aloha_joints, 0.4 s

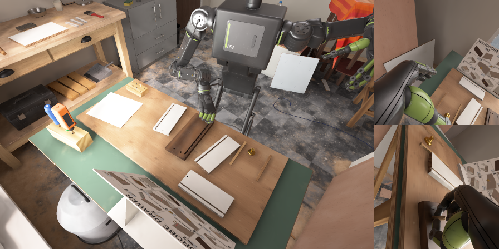R joints 6 24 -42 131 8 -74 0, 359 -50 851, 27 -9 -96, 65 75 11, 0, tips 17 37 106, 19 54 108, 7 46 62, -10 44 55, -22 43 50. L joints 58 114 -22 126 111 -64 86, 352 340 1257, 35 -65 -68, -77 -61 19, 96, tips 15 12 123, 21 -106 124, 4 -106 125, -13 -107 122, -28 -104 102. Torso joints 446. Base. Camera 1025 149 1594, -61 -27 -74, -42 91 1
[1.016, 1.983, -0.392, 2.202, 1.945, -1.113, 1.499, 1.00, 0.015, 0.012, 0.123, 0.021, -0.106, 0.124, 0.004, -0.106, 0.125, -0.013, -0.107, 0.122, -0.028, -0.104, 0.102, 0.107, 0.418, -0.726, 2.292, 0.145, -1.298, -0.005, 0.00, 0.017, 0.037, 0.106, 0.019, 0.054, 0.108, 0.007, 0.046, 0.062, -0.010, 0.044, 0.055, -0.022, 0.043, 0.050, 0.446, 0.000, 0.000, 0.000]

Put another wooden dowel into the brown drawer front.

[1.015, 1.983, -0.392, 2.203, 1.945, -1.113, 1.500, 1.00, 0.015, 0.012, 0.123, 0.021, -0.106, 0.124, 0.004, -0.106, 0.125, -0.013, -0.107, 0.122, -0.028, -0.104, 0.102, 0.104, 0.416, -0.729, 2.292, 0.140, -1.298, -0.004, 0.00, 0.018, 0.042, 0.103, 0.020, 0.049, 0.106, 0.007, 0.045, 0.063, -0.011, 0.043, 0.055, -0.022, 0.042, 0.050, 0.446, 0.000, 0.000, 0.000]
